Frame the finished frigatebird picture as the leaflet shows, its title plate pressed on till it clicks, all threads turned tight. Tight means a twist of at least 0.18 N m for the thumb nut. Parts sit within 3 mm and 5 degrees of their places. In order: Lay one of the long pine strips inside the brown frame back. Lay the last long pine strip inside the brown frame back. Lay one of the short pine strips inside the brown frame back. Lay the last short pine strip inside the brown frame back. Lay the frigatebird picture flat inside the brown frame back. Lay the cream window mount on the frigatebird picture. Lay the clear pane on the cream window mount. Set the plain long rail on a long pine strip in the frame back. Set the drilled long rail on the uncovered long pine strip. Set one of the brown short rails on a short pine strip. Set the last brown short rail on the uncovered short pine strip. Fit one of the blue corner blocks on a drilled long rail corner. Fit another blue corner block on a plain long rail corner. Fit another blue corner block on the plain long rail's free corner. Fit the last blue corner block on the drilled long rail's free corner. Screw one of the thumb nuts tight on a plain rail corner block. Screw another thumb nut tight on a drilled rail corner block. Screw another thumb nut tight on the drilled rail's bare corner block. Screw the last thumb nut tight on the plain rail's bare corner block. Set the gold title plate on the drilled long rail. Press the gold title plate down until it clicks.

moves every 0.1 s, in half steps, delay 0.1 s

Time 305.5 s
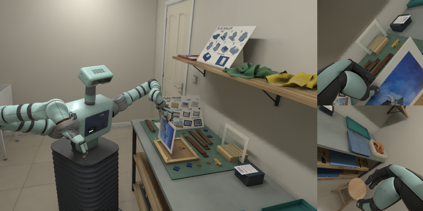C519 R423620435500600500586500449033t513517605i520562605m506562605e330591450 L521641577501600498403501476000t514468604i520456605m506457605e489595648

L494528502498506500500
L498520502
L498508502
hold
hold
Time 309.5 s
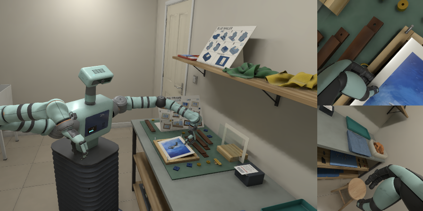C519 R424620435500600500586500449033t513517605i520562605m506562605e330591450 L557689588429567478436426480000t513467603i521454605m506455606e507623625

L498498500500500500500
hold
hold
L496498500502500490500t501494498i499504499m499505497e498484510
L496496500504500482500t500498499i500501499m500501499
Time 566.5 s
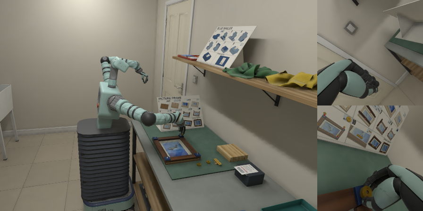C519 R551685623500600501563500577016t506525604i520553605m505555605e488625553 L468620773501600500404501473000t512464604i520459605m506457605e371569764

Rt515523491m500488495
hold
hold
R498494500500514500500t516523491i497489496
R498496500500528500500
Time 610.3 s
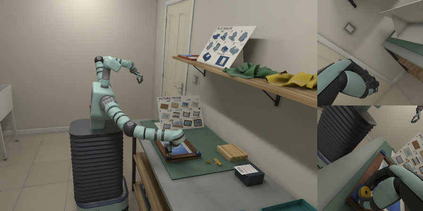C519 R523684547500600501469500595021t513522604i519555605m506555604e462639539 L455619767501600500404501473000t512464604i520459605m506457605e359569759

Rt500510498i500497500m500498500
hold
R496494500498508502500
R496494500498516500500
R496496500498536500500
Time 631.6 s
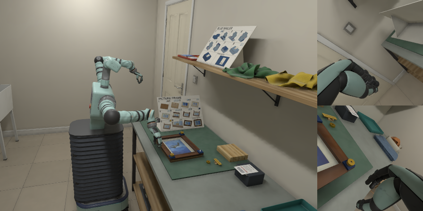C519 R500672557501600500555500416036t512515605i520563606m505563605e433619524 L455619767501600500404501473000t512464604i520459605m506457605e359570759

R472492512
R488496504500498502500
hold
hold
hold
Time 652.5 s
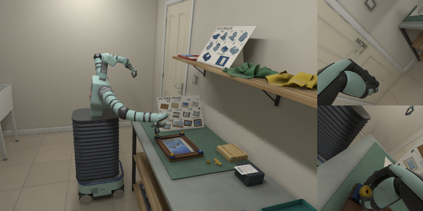C519 R504684613500600500493500600019t511523604i520555605m505555605e438640604 L434620835501600500404501473000t512464604i520459605m506457605e337569825

R496496500500600500500e409500449
R496496500500606498500
R498496500500606498500
R498496502500606498500t503507498m500497499
R498496500500606498500t503505499i500496499m500498500e448442477
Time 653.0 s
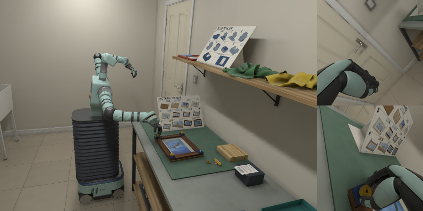C519 R504684612499600499578501562018t512524604i520555605m505555605e415635593 L434619835501600500404501473000t512464604i520459605m506457605e337569826

R498496500500604498500t502504499i500497499m500499500
R498496504502600498500t501503499e492430496
R498498506502598498500m500500499
R498498504502600498500t502504499
R498496504500594500500t503508498i499496499m500498499
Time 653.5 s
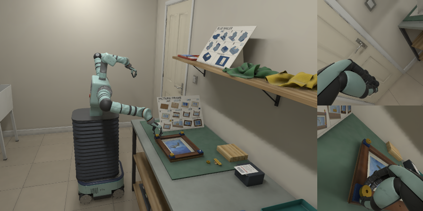C519 R504684613500600501596501472019t512523604i520555605m505555605e415619592 L434619835501600500404501473000t512464604i520459605m506457605e338569826

R500496502500586500500t504509498i499495499m500497499
R498494496498584498500t504510498e548512517
R498494496498586500500
R500496500500580502500
R500494502500554502500
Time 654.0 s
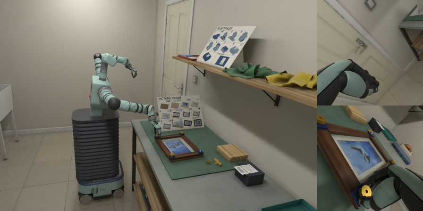C519 R504684613500600501548500412019t513523605i520554605m505554604e429623597 L434620835501600500404501473000t512464604i520459605m506457605e337570825

R500494502498528500500
hold
hold
R498496500500500502500t503509498m500499500
Rt503508498i499497499
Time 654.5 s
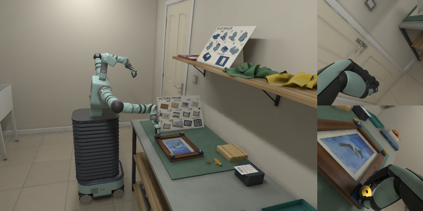C519 R504684613501600500536500407019t512523605i520554605m505554604e431626598 L434619835501600500404501473000t512464604i520459605m506457605e337569825

hold
R500496500500498500500t502505499i499498499m500499500
R498496500500490500500t500501500i500499500m500499500
R498496500500478500500t500499500i501500500m500501500
R498496500500454502500t500499500i501501500m500502500
R498496498502434500500t500498500i500502500m500503500e462448487
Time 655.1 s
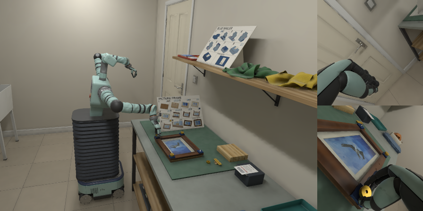C519 R504684613500600500548500412021t512521605i520555605m505555605e428621597 L434620835501600500404501473000t512464604i520459605m506457605e337570825

R496496500502420500500t500498500i500503500e454442487
R496496504500412500500t500498500e446490481
R498498504500406500500i500502500m500501500
R498498496500400500500m500501500
R498496496500398498500
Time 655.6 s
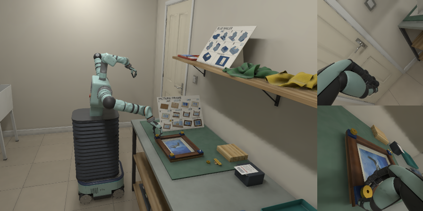C519 R504684613499600500596501474027t512519605i520558605m505558605e414621592 L434620835501600500404501473000t512464604i520459605m506457605e337569826

R498496496500400498500e482546494
R498496498500400500500t500501500
R498496502500396500500
R500496504500394498500
R500496504500392498500
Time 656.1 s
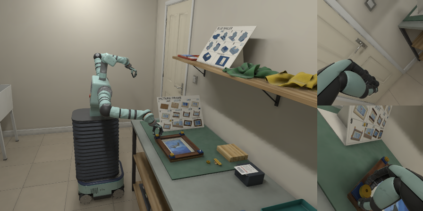C519 R504684612499600500577501564027t512519605i520559605m505559605e417636593 L434619835501600500404501473000t512464604i520459605m506457605e337569826

R498496502500392500500
R496496502500394500500
R496496502500400500500m500501500
R498494500498408500500t500502500i500499500m500499500
R498494500496432500500m501500500
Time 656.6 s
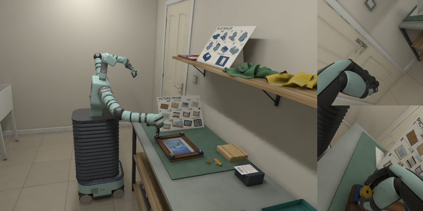C519 R504684613501600502490498599027t512520605i520559605m505559605e441640606 L434620835501600500404501473000t512464604i520459605m506457605e337569825

R496494500496462502500t501506499i499497500m500498500
Rt501510498i499495499m500496499
R496496498498508500500t501510498
R496496500498534500500t501510498i500496499m500496499
R496496502500558500500
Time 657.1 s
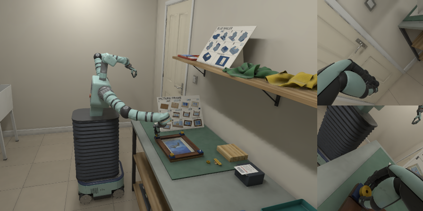C519 R504684613500600500471500596020t512523604i520556605m505556605e443639607 L434619835501600500404501473000t512464604i520459605m506457605e337569825

R496496502500580500500m500496499
R496496502500596500500
R496496502500604500500t502510497e407488451
R498496500500606498500
R498496500500606498500
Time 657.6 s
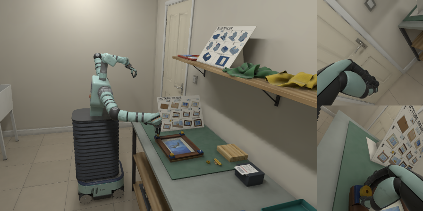C519 R504684613499600499551501586019t512524604i520555605m506556605e421636595 L434619835501600500404501473000t512464604i520459605m506457605e337570825

R498496500500608498500
R498496500500602498500e466416488
R498496502500594498500
R498498504502590498500t501508498i499495499
R498498504502592498500
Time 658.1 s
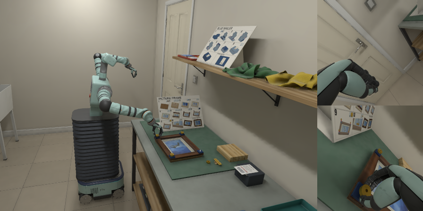C519 R504684613499600499600501509019t513524604i520556605m506556605e414616592 L434619835501600500404501473000t512464604i520459605m506457605e337569826

R500496502500596500500
R500494500500598500500
R500494496498598498500e603372596
R498494496498594500500
R498494502498586500500
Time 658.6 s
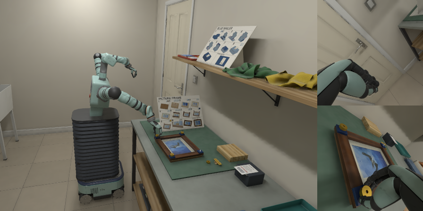C519 R504684612500600500569500428019t512524604i520555605m506556605e435593610 L434620835501600500404501473000t512464604i520459605m506457605e338569825

R498494502498560500500t503509498i499497499
R498496500500532500500t502506499i499498500m500496499
R496494498500508500500t501501500i500499500m500498500
R498494500500488500500t500499500i501500500m500500499
R498496500500460500500t499498500i500501500m500501500
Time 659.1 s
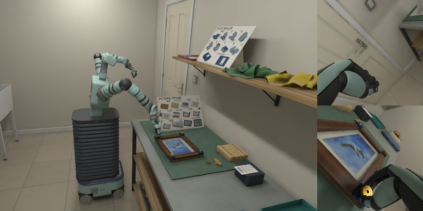C519 R504684613500600500541500409020t513524604i520556605m506557605e441590618 L434619835501600500404501473000t512464604i520459605m506457605e337569825

R498496500500436500500t499498500i500502500m500502500
R496496498500416500500t500498500
R496498500502402500500e390622384
R498500502502398500500t500499500
R496498494500400500500m500499500
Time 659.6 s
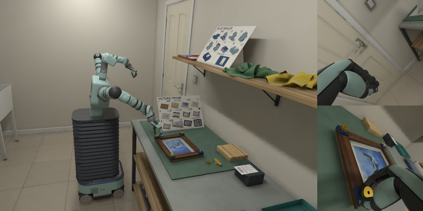C519 R504684614499600501591501458024t512522604i520558605m506560605e419611595 L434619835501600500404501473000t512464604i520459605m506457605e337569826

R498496496500404498500t500499500
R500494496500408498500t500499500i500501500e474568486
R500494498500406498500t500499500e488610494
R498496502500398500500
R496498502500394500500
